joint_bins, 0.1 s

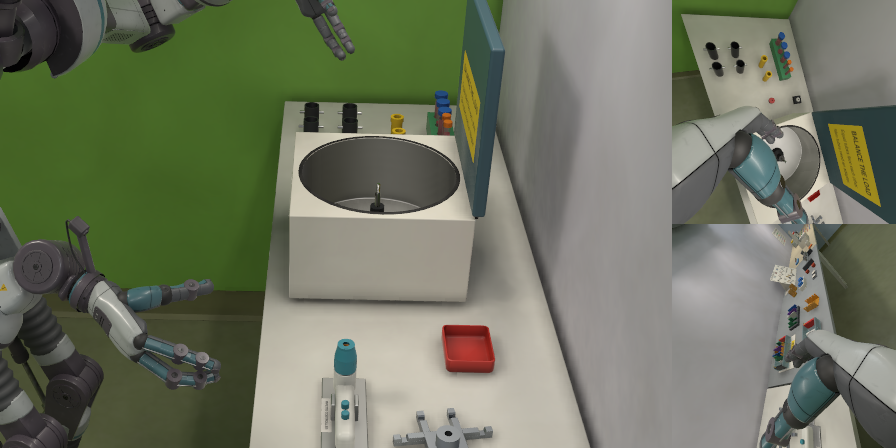R joints 4 36 7 142 4 -60 135, 585 -334 313, 87 47 -15, 41 -86 -32, 119, tips 21 -14 152, 30 130 154, 6 130 155. L joints 2 64 48 127 80 -91 139, 530 513 456, 70 -60 -39, -7 -59 80, 119, tips 21 14 152, 30 -130 154, 6 -130 154. Torso joints 512. Base. Camera 1078 -1399 1215, -23 82 -53, 96 29 3

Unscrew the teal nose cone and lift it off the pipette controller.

128 128 128 128 128 128 128 255 128 128 128 128 128 128 128 128 128 128 128 128 128 128 128 129 255 128 128 128 128 128 128 128 128 128 128 119 131 128
